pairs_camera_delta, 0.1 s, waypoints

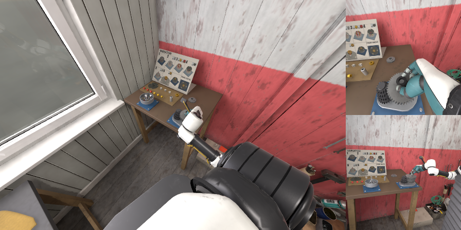R 101 -16 736, -36 8 93, 82 -45 35, 16, tips 16 26 124, 14 69 125, 6 45 62, -10 44 55, -22 42 51. Base. Head -36 48. Camera 1490, 1 -66 -75

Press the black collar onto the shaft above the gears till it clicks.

position x=+0 y=+8 z=+9 grip=-15 thumb thumb_x=+1 thumb_y=+14 thumb_z=-3 index index_x=+2 index_y=-14 index_z=-3 middle middle_x=+0 middle_y=-1 middle_z=+1 ring ring_x=+0 ring_y=+0 ring_z=+0 little little_x=+1 little_y=+0 little_z=+1 | base forward=-1 left=+0 turn_left=+0.0 | head pan=+0.9 tilt=+0.2
